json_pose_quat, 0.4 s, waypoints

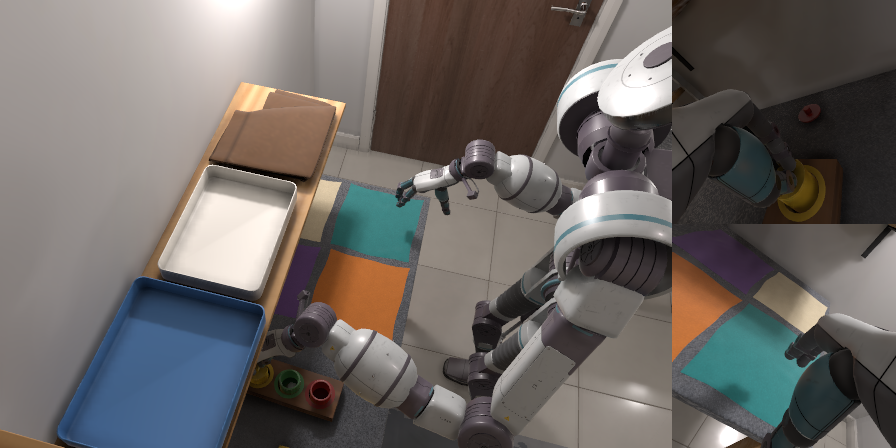R 355 -218 114, 0 0 -100, 100 0 0, 119, tips 21 -14 152, 30 130 154, 6 130 155. L 695 377 90, 13 6 -99, -88 -46 -14, 2, tips 23 -47 152, 30 -66 154, 5 -72 155. Base. Camera 420 898 1522, 10 -57 -82, -97 -23 4
{"right": {"position": [0.355, -0.218, 0.114], "rotation": [0.001, 0.707, 0.707, 0.001], "gripper": 0.119, "thumb": [0.021, -0.014, 0.152], "index": [0.030, 0.130, 0.154], "middle": [0.006, 0.130, 0.155]}, "left": {"position": [0.695, 0.377, 0.090], "rotation": [0.060, -0.854, 0.515, -0.040], "gripper": 0.002, "thumb": [0.023, -0.047, 0.152], "index": [0.030, -0.066, 0.154], "middle": [0.005, -0.072, 0.155]}, "base": [0.000, 0.000, 0.000]}

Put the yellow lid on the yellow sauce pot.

{"right": {"position": [0.355, -0.218, 0.113], "rotation": [0.000, 0.707, 0.707, 0.000]}, "left": {"position": [0.693, 0.377, 0.086], "rotation": [0.060, -0.854, 0.515, -0.039], "gripper": 0.000, "thumb": [0.023, -0.055, 0.150], "index": [0.029, -0.062, 0.152], "middle": [0.006, -0.067, 0.153]}}
